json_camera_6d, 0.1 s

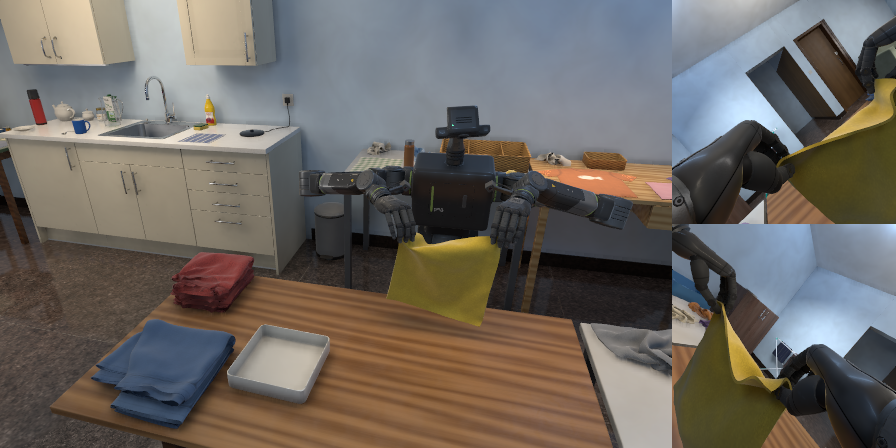R 197 38 1220, 24 96 -17, 28 -24 -93, 0, tips 17 45 122, 21 60 126, 4 55 124, -12 53 122, -27 55 109. L 420 45 1160, -34 93 -10, 48 27 83, 0, tips 18 -41 123, 20 -57 124, 4 -47 126, -13 -47 122, -27 -49 109. Base. Camera 843, -2 -91 -42
{"right": {"position": [0.197, 0.038, 1.220], "rotation": [0.930, -0.174, 0.325, 0.280, -0.238, -0.930], "gripper": 0.000, "thumb": [0.017, 0.045, 0.122], "index": [0.021, 0.060, 0.126], "middle": [0.004, 0.055, 0.124], "ring": [-0.012, 0.053, 0.122], "little": [-0.027, 0.055, 0.109]}, "left": {"position": [0.420, 0.045, 1.160], "rotation": [-0.805, -0.239, 0.544, 0.485, 0.265, 0.834], "gripper": 0.000, "thumb": [0.018, -0.041, 0.123], "index": [0.020, -0.057, 0.124], "middle": [0.004, -0.047, 0.126], "ring": [-0.013, -0.047, 0.122], "little": [-0.027, -0.049, 0.109]}, "base": [0.000, 0.000, 0.000]}

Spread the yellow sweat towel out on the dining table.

{"right": {"position": [0.199, 0.044, 1.241], "rotation": [0.930, -0.169, 0.327, 0.293, -0.195, -0.936], "gripper": 0.000, "thumb": [0.018, 0.062, 0.114], "index": [0.020, 0.045, 0.120], "middle": [0.004, 0.052, 0.122], "ring": [-0.012, 0.053, 0.122], "little": [-0.027, 0.055, 0.109]}, "left": {"position": [0.425, 0.049, 1.179], "rotation": [-0.804, -0.233, 0.546, 0.501, 0.229, 0.835], "gripper": 0.001, "thumb": [0.018, -0.062, 0.114], "index": [0.020, -0.046, 0.120], "middle": [0.005, -0.040, 0.122], "ring": [-0.013, -0.048, 0.122], "little": [-0.027, -0.049, 0.109]}, "base": [0.000, 0.000, 0.000]}
